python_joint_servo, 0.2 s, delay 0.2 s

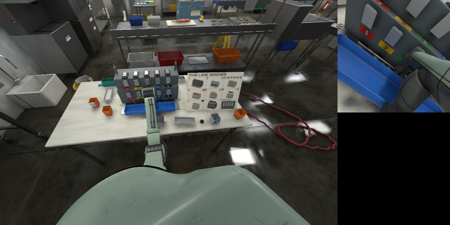R joints 29 29 91 -1 -87 2, 656 -303 50, -7 4 -100, 85 -52 -8, 84, tips 20 5 149, 27 107 150, 5 107 150, -16 107 145. Torso joints 534. Base. Head -38 52. Camera 89 -47 747, 48 -38 -79, -62 -79 0
arm.servo_j([0.508, 0.508, 1.584, -0.020, -1.525, 0.029])
arm.gripper.move(0.084)
arm.move_thumb(0.020, 0.005, 0.149)
arm.move_index(0.027, 0.107, 0.150)
arm.move_middle(0.005, 0.107, 0.150)
arm.move_ring(-0.016, 0.107, 0.145)
torso.move(0.534)
base.move(0.000, 0.000, 0.000)
head.move(-0.667, 0.906)

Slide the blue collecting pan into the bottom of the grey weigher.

arm.servo_j([0.508, 0.505, 1.589, -0.021, -1.523, 0.029])
arm.gripper.move(0.091)
arm.move_thumb(0.020, 0.002, 0.149)
arm.move_index(0.027, 0.111, 0.150)
arm.move_middle(0.005, 0.112, 0.150)
arm.move_ring(-0.016, 0.110, 0.145)
